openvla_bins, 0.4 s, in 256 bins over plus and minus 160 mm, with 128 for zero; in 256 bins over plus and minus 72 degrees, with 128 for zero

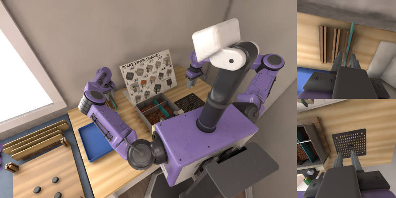R 280 -90 947, 1 69 72, 84 -40 37, 28. L -276 -11 1040, 0 69 73, 84 -39 37, 28. Base. Camera 796, -1 -69 -72

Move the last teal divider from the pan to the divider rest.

128 128 128 128 128 128 77 159 119 79 128 128 128 76 128 128 128
